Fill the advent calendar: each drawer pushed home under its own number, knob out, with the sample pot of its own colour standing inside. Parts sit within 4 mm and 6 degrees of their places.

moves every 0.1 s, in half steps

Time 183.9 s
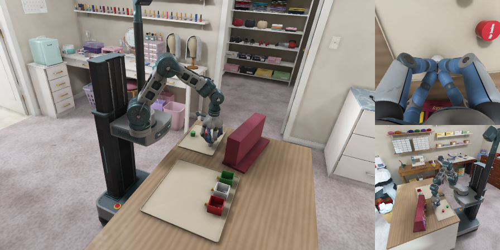C530 R544678513500600500597500525011t500485656i515500656m500515656r485500656e483574504

Ri495500498m500496498r505500498
Rt500502499
hold
R500494498
R499482494
R495468477
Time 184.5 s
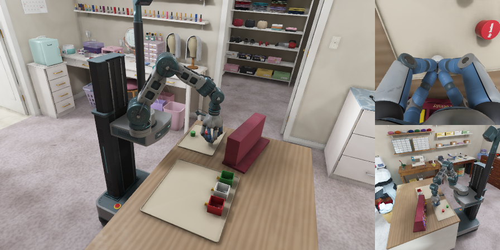C530 R543675512500600500597500525011t500485656i515500656m500515656r485500656e483573503

R486460445498498500500
R478460414498496500500
R473462395500494500500
R474466384500494500500
R479472380500496500500
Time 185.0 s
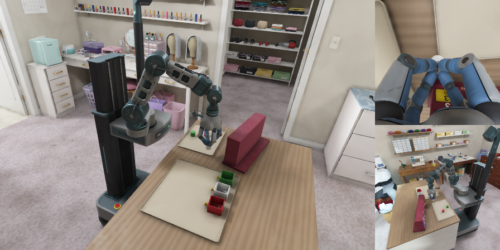C530 R538665487500600500596500529011t500485656i515500656m500515656r485500656e473570496

R489480380500496500500
R499488379498494502500
R511494377498494502500e524524456
R521502378498496500500e537536448
R527506377500496500500
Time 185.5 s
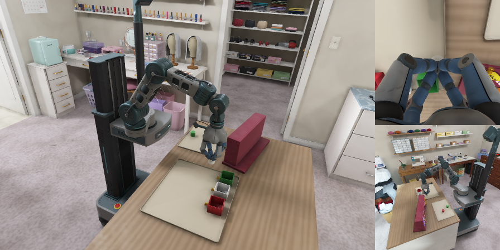C530 R540663455499600501594501533011t500485656i515500656m500515656r485500656e477575484

R531508377498494498500
R534510378498494498500
R532510384498496498500
R527508403498496500500
R521506432
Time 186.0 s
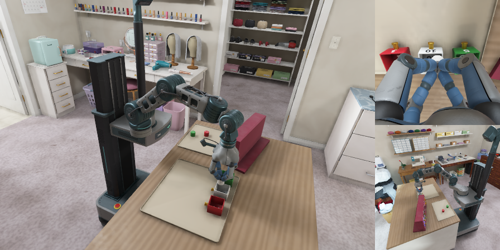C530 R547665425499600501593501537011t500485656i515500656m500515656r485500656e490587469

R513502464
R506500485498500498500
R502500498
hold
hold
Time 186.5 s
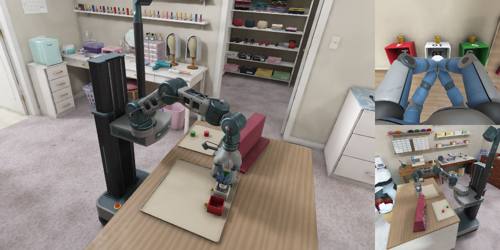C530 R548666422500600500593500537011t500485656i515500656m500515656r485500656e493590467

hold
hold
R500512500
R500526500
R498534500
R498534502
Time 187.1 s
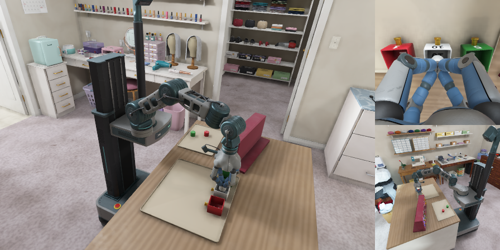C530 R548670422500600500593500537011t500485656i515500656m500515656r485500656e493591466

R498530502
R500526502
R500518500
R500512500
R500506500t500501499i497500498m500498499r503500498
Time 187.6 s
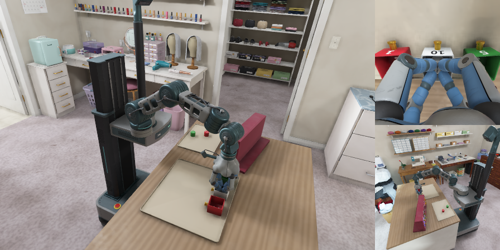C530 R548676422500600500593500537011t500485656i515500656m500515656r485500656e493592466

Rt500498501i501500500m500501501r499500500
Rt500496501i504500501m500504501r496500501
Rm500504502
hold
hold
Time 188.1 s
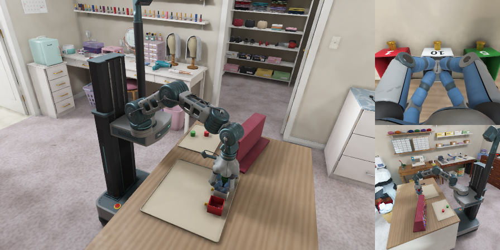C530 R548676423500600500593500537018t500481657i519500657m500519657r482500657e493592466

R500492500
R500484500
R496476503500500498500
R490472503499500494500t500494501i507500501m500507500r493500501e472486504
R473480510496500484500t500482501i519500501m500519500r481500501
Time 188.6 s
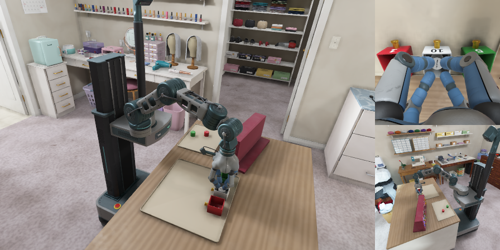C530 R547671423503600499593498537025t500478658i522500658m500522658r479500658e491590466

R456496516491500477500t500471500i530500500m500529500r470500500
R445506524488500471500t500471500i532500500m500532500r467500500
R445510526488500471500t500478499
R454508518491500477500
R471506512494500485500
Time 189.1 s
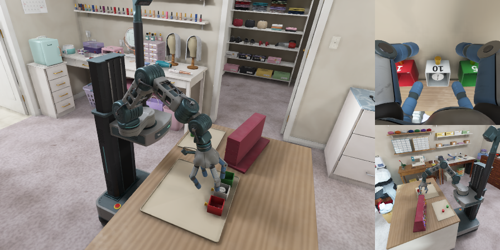C530 R535673428525596489590481539093t500444657i555500658m500555658r444500658e468579474

R487504506499500492500
hold
R500500500500500500500
hold
hold
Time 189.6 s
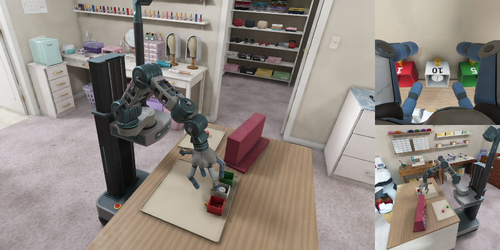C530 R534673428527596489590479539094t500443657i556500658m500556658r443500658e465578475

R500514500
R500530500
R502534500
R500528500
R500514500
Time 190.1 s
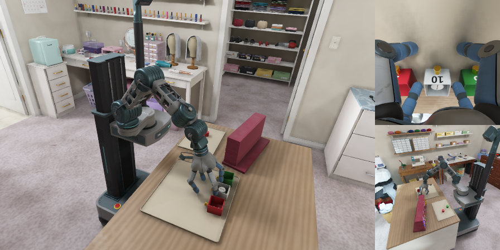C530 R534680428527596489590479539094t500443657i556500658m500556658r443500658e467580473

hold
R500500500
Rt500506501i495500500m500494500r506500500
Rt500511501m500490500r511500500
Rt500505500m500495500
Rt500506500i495500500m500495500r505500500
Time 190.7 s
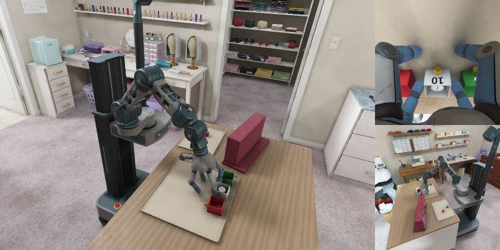C530 R534680428527596489590479539081t500451658i552500658m500551658r450500658e467580473

Ri495500499m500500499r499500499
Rt500501499i498500499m500498499r503500499
Rt500503499i494500499m500492499r509500499
Rt500507498i489500498m500485497r516500497
Rt500511497i483500496m500479495r521500495
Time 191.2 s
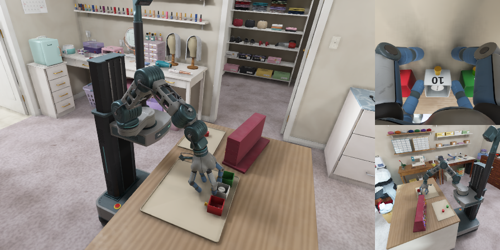C530 R534680428527596489590479539073t500457656i543500656m500550657r451500658e467580473

Rm500480496
Rt500494502i506500502m500496500r502500500
Rm500496500r503500500
Ri512500503m500495500
Rm500493500r505500500
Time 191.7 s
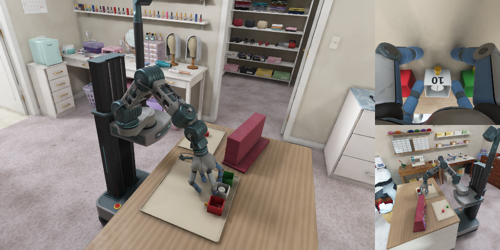C530 R534680428527596489590479539077t500454658i544500657m500551658r450500658e467580473

Rm500492500
Rm500491499r506500499
R500494500500500498500m500491499r507500499
R500482500497500494500m500491499r508500499
R500464500495500493500m500490498r509500498
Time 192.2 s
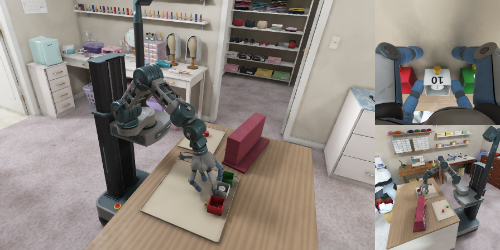C530 R534678428529595488589478539077t500454658i546500657m500549658r450500658e466579474

R500448500497500494500m500490498
R500448500m500489498r510500498
R500460500r511500498
R500478500r512500498
R500492500m500488497
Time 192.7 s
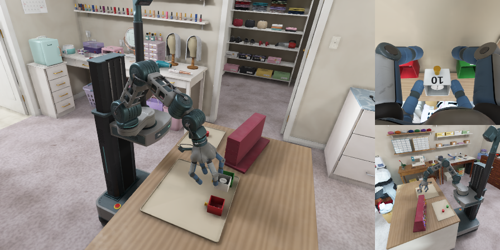C530 R534668428531594487589476539076t500454658i546500657m500549658r450500658e462576477

Rr513500498
Rm500487497
Rr514500498
R500500502t500498499i502500500m500489497r513500497
R496498515
R493498535500502500500t500498500
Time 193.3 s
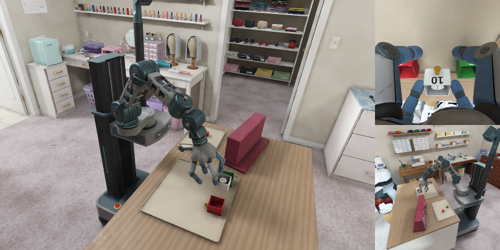C530 R534668429531594487589476539078t500452657i547500657m500549657r451500658e462575477

R487498566500504498500
R483498595500506500500
R479496612500506500500m500487498r513500498e458478560
R478498616500506500500
R476498616500508500500
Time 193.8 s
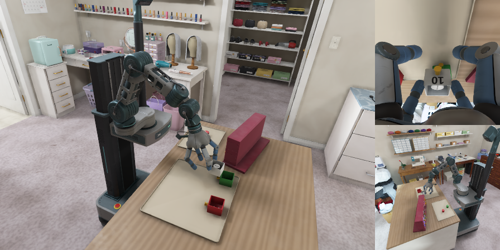C530 R529667453531594485591475535079t500451658i548500657m500549657r451500658e453570491

R478498618500508500500
R480498618500506500500
R482498616502506502500m500486498r513500497
R495500610502506502500
R510502604500506502500
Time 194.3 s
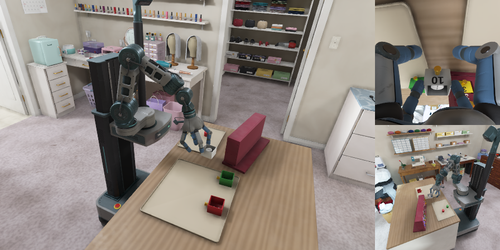C530 R524667484531594482593475528079t500451658i548500657m500549658r451500658e445565501

R530502597500506500500
R549504590502506500500m500486497
R568506583502506500500r514500497
R583508577500506500500m500485497e587520530
R591508572500506500500e592528538
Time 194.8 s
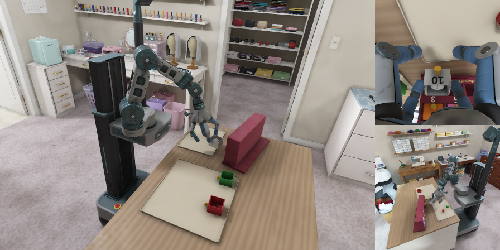C530 R538668507529594481594475522079t500451658i548500657m500549658r451500657e461568506

R593508570500506500500
R592508568500506498500
R588508565500506498500
R565504549500504498500
R541502531500502498500m500484497
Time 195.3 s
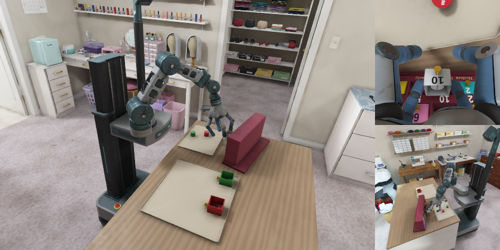C530 R560670524528594479596476517079t500451658i548500657m500549658r451500657e484575516

R520500511
R506500503
hold
R498500500m500484496
Rr515500497
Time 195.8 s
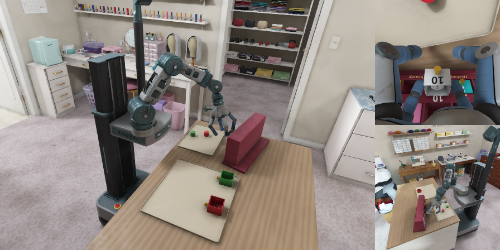C530 R563670526528594479595475517079t500451658i548500657m500549658r451500658e486576517

R500502498500500498500
R502506498497500496500
R505510495497498494500
R507514493495496493500
R507514491495496493500
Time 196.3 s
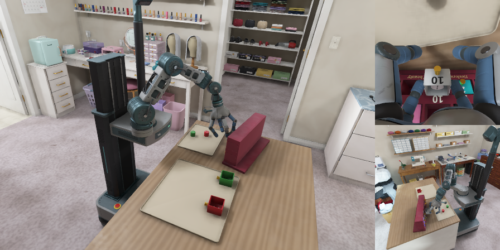C530 R564672525532592477594472519078t500451658i548500657m500549657r451500658e486577518

R507512493m500484496
R509508493
R509506493
R507502493502500502500r516500497
R509498493505500503500m500483497
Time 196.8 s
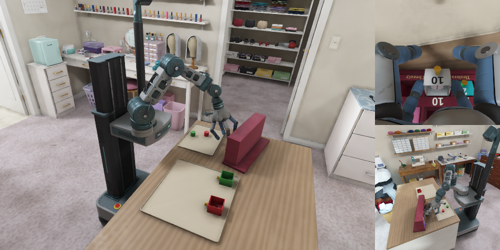C530 R566674523533591477594471520078t500451658i548500657m500549657r451500658e487578518

R513492490505500505500
R515490490505500507500
R516492488
R522496485503500504500
R520500485
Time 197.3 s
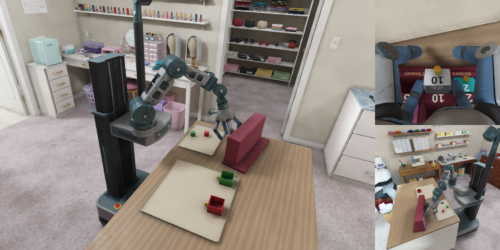C530 R569673520529594480595474519078t500451658i548500657m500549658r451500658e491578515

R515502490r517500496
R507502495
hold
Rm500483496
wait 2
Rt500489500i512500500m500495498r505500498
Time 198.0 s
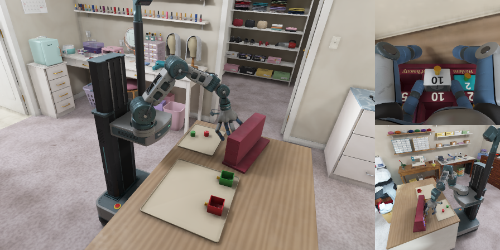C530 R572673518528594480595475519078t500451658i548500657m500549658r451500658e493579515

Rm500497498r503500498
Ri510500500m500499499r501500499
Rm500500499r500500499
Rm500501500r499500500
Rm500503500r497500500
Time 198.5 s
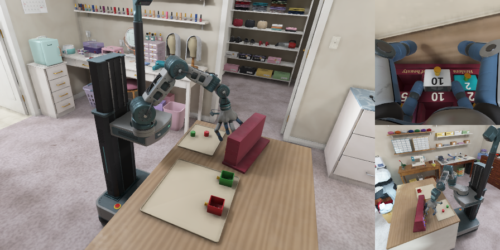C530 R572673518528594480595475519092t500440658i559500657m500551657r448500656e493579515

Rm500504500r496500500
Rm500505501r495500501
Rm500506501r495500501
Rr495500501
hold
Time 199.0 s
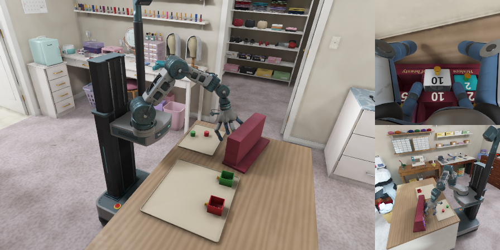C530 R572673518529594480595475519098t500440658i559500657m500558658r443500657e493579515

Rm500502500
hold
hold
R491500505
R480500515t500506500i494500500m500494500r506500500
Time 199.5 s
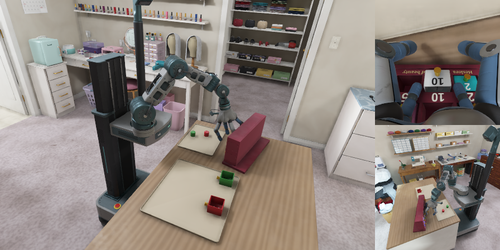C530 R571673519529594480595475519099t500440658i559500657m500559658r441500658e492579515

R475500522t500512500i488500500m500488500r512500500
R477504523500498502500t500512500i488500500m500488500
R489508522500496502500t500512500i488500500m500488500r512500500
R501510520500494502500t500503499i496500499m500496499r505500499
R507510519503494504500t500507499i489500498m500489498r511500498
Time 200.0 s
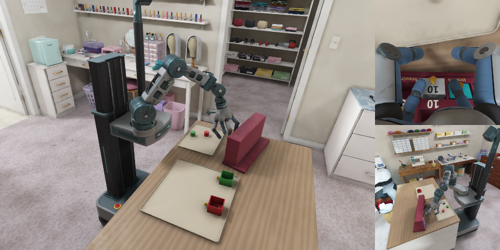C530 R568675525528594481595476522071t500455657i545500657m500545657r455500657e491578517

R507510519503494504500t500502499i497500499m500497499r503500499
R504512516500494502500t500507499i491500499m500491498r509500498e507512507
R506512513500494502500t500501500i499500500m500499500r502500500
R513508504t500505500i493500499m500492499r508500499
R519506493t500497501i504500501m500504501r496500501
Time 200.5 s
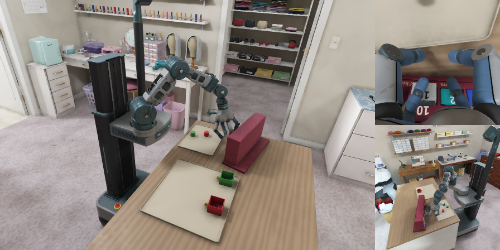C530 R570677528527595483594478525057t500461657i537500656m500537656r464500656e493581518

R526506484
R528508480m500506502
R524508483m500503501
R516504488r498500501
hold
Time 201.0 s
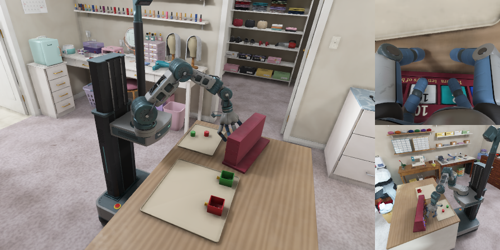C530 R576679524527595484594478526066t500457657i542500657m500542657r460500657e498583517

R504500497
hold
Rr496500501
Rr495500501
R490498503502498502500t500505500i496500500m500495500r503500501
R469492510503498504500
R440486518503498508500m500495500
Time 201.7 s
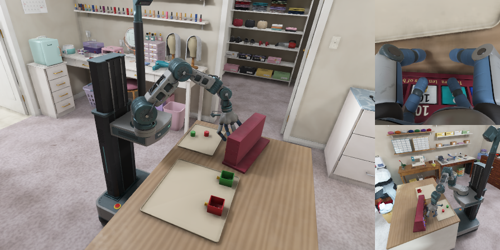C530 R573678525526595484594479526060t500461657i540500657m500539657r461500658e496582517

R412478522506496511500t500505500i496500501m500495500r504500500
R396476521508496515500i496500501
R387478518510496517500t500501500i500500501m500499500
R388482520511496519500t500503499i494500498m500494498r507500498e429476482
R386486524511496521500t500501500i498500500m500499500r501500500
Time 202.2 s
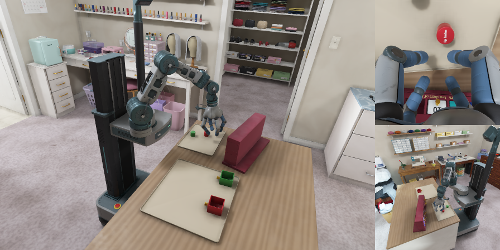C530 R547673530515599492595488528051t500465657i536500658m500535657r466500657e479573513

R388488526511496519500
R393492527511496519500t500499501r497500501
R410496523508496517500
R435498515506498511500
R463500509503500508500
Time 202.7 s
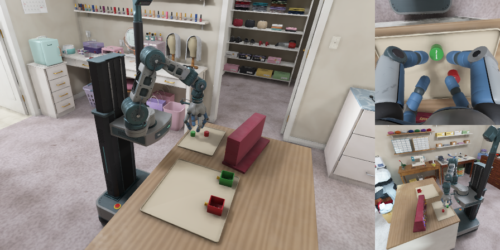C530 R522671536502600499595499530049t500465658i534500658m500534657r466500658e465568510

R484498504503500504500
hold
hold
hold
R500516502t500506500i494500500m500496500r506500500
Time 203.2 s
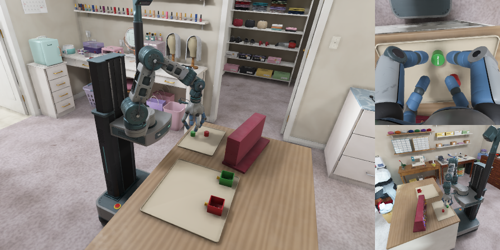C530 R520671537500600500595500530050t500465658i534500658m500534657r466500658e464568509

R498532502
R498536500t500506500i494500500m500495500
R500526500500500500500t500506500i494500500m500495500r506500500
R500514500m500496500
Rm500496500
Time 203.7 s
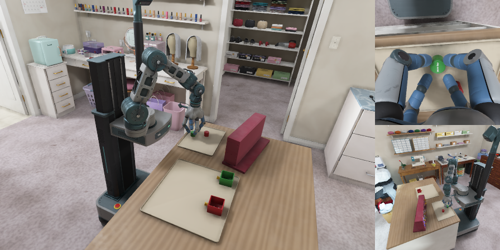C530 R520678537500600500595500530034t500474658i526500658m500528657r473500658e468570511

Rt500504499i494500498m500495499r505500498
Rt500506500i494500500m500495500r506500500
hold
Rt500505500i496500500m500496500
Rt500506500i495500500m500496500r505500500
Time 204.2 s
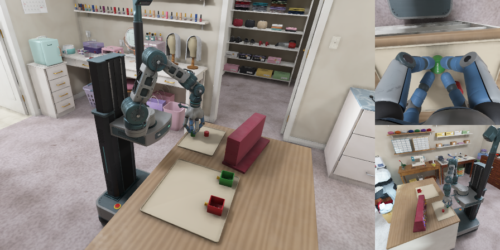C530 R520678537500600500595500530023t500480658i520500658m500522657r479500658e468570511

Rt500501500i495500500m500496501r505500500
Ri495500500m500496501r505500500
Ri494500500m500496501r506500500
Ri494500500m500494500r506500500
Ri499500500m500494500r506500500
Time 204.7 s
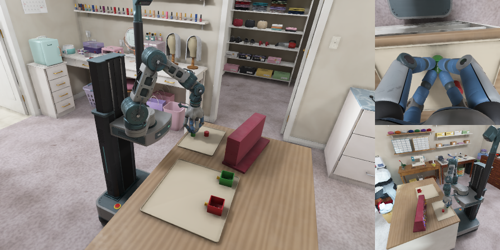C530 R520677537500600500595500530015t500482658i515500658m500516658r486500658e468570511

Ri500500499m500493499r501500499
Rt500502499i496500498m500497498r504500498
Rt500505498i490500496m500493496r508500496
Rt500506497i488500495m500492495r511500495
hold
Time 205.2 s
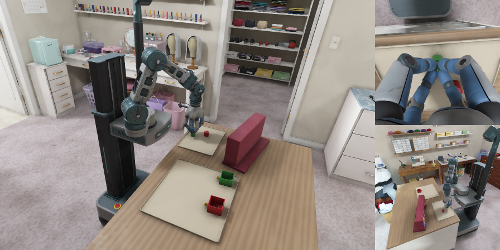C530 R520677537500600500595500530009t500486656i515500659m500514658r486500658e467570511

hold
Rt500501500
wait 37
R499492494
R502480484
R510474456498498500500r511500495
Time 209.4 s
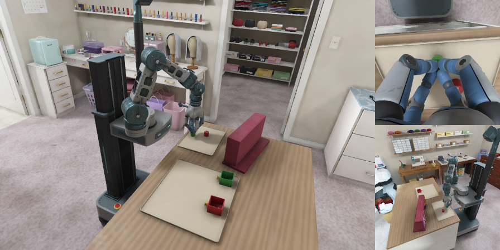C530 R520675536500600500595500530004t500488655i514500659m500511656r486500659e466569510

R518478427498496502500
R525482402500496500500
R529486389500496500500
R530488383500494500500
R530488383
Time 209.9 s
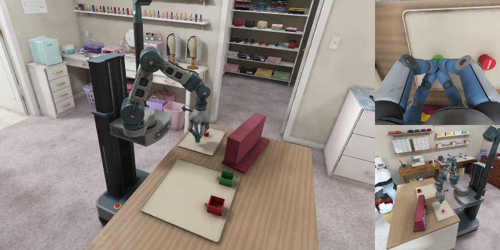C530 R526670511499600500594501534004t500488655i514500659m500511656r486500659e465568502

R530488383498496500500
R528488385498494498500
R532490384498494498500
R535488386498496500500
R541490389500496500500e539528458
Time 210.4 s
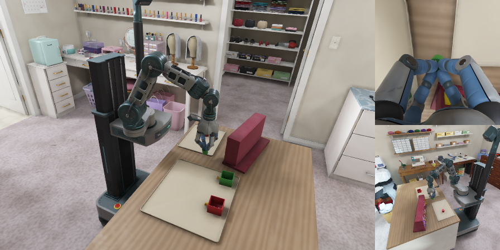C530 R535667480499600500592501539004t500488655i514500659m500511656r486500659e471571493

R545494391500494500500
R552496392498494498500
R560498397498496498500
R563500402498496498500
R558500411498496500500
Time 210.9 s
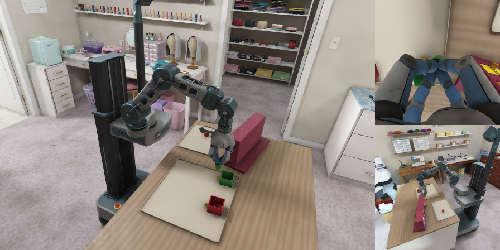C530 R549666452499600501590500543004t500488655i514500659m500511656r486500659e486581480

R547500435498496500500
R533500459
R516500482
hold
hold
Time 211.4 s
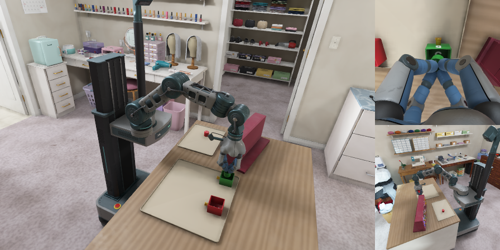C530 R556666442499600500590501544004t500488655i514500659m500511656r486500659e495587475

hold
R500500500
hold
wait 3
R502512500500500498500
R504524499
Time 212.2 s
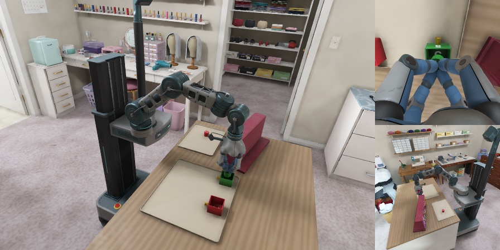C530 R556667442500600500590501544004t500488655i514500659m500511656r486500659e495587476

R502532500
R502532500500502498500
R502530500
R500524500e499512496
R500516500e499512496
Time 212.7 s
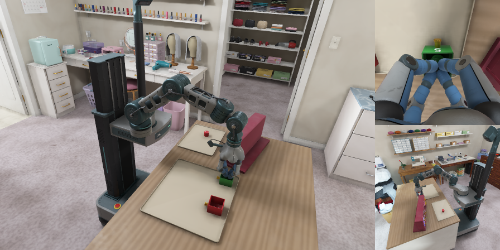C530 R557675442501600500590500544004t500488655i514500659m500511656r486500659e495589475

R500510500i489500495
R500506500t500498500i493500496m500499499r507500495
Rt500495502i500500498m500506502r500500498
Rt500494502i504500499m500510503r496500499
Rt500495502i505500499m500510502r495500499
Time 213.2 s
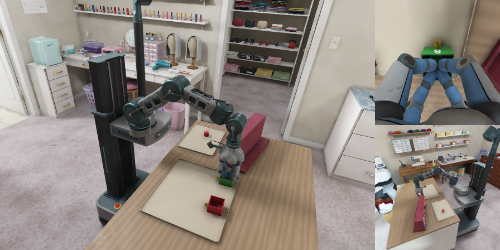C530 R557676442501600499590500544008t500485656i515500657m500513656r485500658e495590474

Rt500495502i505500500
hold
Rt500496501i501500500r499500500
Rt500496501
Rt500496501
